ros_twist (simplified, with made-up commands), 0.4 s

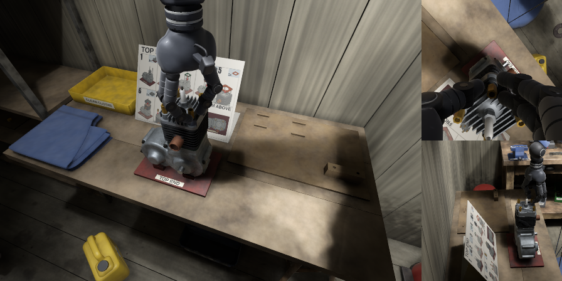R 488 136 304, -1 0 -100, -62 78 1, 17, tips 0 -22 176, 15 16 177, -15 20 178. Base. Camera 133 14 606, 66 15 -74, 21 -98 0

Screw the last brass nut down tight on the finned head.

twist: {linear: {x: 0.013, y: -0.002, z: 0.001}, angular: {x: 0.01, y: 0.00, z: 1.82}}
gripper: {position: 0.008}
thumb: {thumb_x: 0.000, thumb_y: 0.017, thumb_z: 0.000}
index: {index_x: 0.000, index_y: -0.016, index_z: 0.002}
middle: {middle_x: 0.000, middle_y: -0.021, middle_z: 0.000}
cmd_vel: {linear: {x: 0.000, y: 0.000}, angular: {z: 0.000}}
